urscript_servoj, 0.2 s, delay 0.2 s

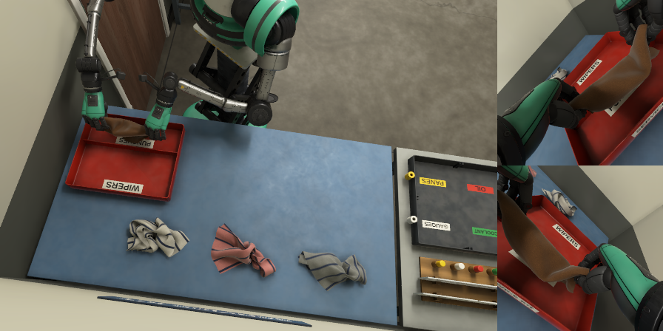R joints 66 44 -77 89 71 -39 0, 571 -96 930, 10 9 -99, 71 69 13, 0, tips 14 43 123, 18 58 126, 4 56 125, -12 50 122, -28 52 110. L joints 28 20 -50 113 -10 -95 65, 466 59 923, 14 4 -99, -95 -28 -14, 0, tips 17 -45 122, 21 -62 125, 4 -56 124, -13 -54 122, -28 -56 109. Torso joints 329. Base. Camera 707 639 2083, -31 -19 -93, -67 74 7
servoj([1.1538, 0.7630, -1.3422, 1.5519, 1.2381, -0.6850, -0.0053]) # right
rq_move(255) # right
set_thumb([0.014, 0.043, 0.123]) # right
set_index([0.018, 0.058, 0.126]) # right
set_middle([0.004, 0.056, 0.125]) # right
set_ring([-0.012, 0.050, 0.122]) # right
set_little([-0.028, 0.052, 0.110]) # right
servoj([0.4832, 0.3408, -0.8756, 1.9749, -0.1699, -1.6667, 1.1290]) # left
rq_move(255) # left
set_thumb([0.017, -0.045, 0.122]) # left
set_index([0.021, -0.062, 0.125]) # left
set_middle([0.004, -0.056, 0.124]) # left
set_ring([-0.013, -0.054, 0.122]) # left
set_little([-0.028, -0.056, 0.109]) # left
set_torso([0.329])
set_base([0.000, 0.000, 0.0000])

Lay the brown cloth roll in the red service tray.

servoj([1.1192, 0.7326, -1.3505, 1.4984, 1.2309, -0.6461, -0.0338]) # right
set_thumb([0.019, 0.067, 0.111]) # right
set_index([0.020, 0.039, 0.119]) # right
set_middle([0.005, 0.049, 0.122]) # right
set_ring([-0.012, 0.051, 0.122]) # right
servoj([0.4532, 0.3382, -0.8829, 1.9228, -0.1955, -1.6152, 1.1663]) # left
set_thumb([0.018, -0.066, 0.111]) # left
set_index([0.020, -0.044, 0.118]) # left
set_middle([0.004, -0.050, 0.122]) # left
set_base([0.000, 0.000, -0.0005])
